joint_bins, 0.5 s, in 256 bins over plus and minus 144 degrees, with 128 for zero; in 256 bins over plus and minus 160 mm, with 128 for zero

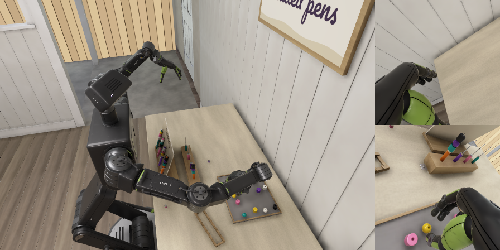R joints 74 28 -71 48 -73 102 71, 527 -213 53, 0 1 -100, -63 78 1, 29, tips 15 25 124, 24 69 126, 6 69 125, -10 40 66, -22 39 60. L joints 90 93 -44 117 -87 98 -151, 339 432 347, 0 0 -100, -99 -10 0, 96, tips 15 12 123, 21 -106 124, 4 -106 125, -13 -107 122, -28 -104 102. Torso joints 416. Base. Camera 205 -893 1035, 13 78 -62, 98 -20 -5

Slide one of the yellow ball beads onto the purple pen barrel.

127 128 128 128 128 127 128 78 128 128 128 128 128 128 128 128 128 128 128 128 128 128 128 128 128 128 128 128 128 128 255 128 128 128 128 128 128 128 128 128 128 128 128 128 128 128 128 128 128 128
